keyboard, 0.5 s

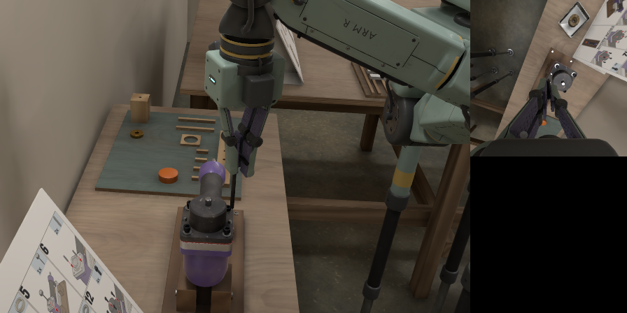R 29 396 640, 0 100 0, -90 0 -43, 4. Camera 666, 3 52 85, 100 -6 0

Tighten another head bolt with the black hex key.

> a2 r1 s24 q63 x4
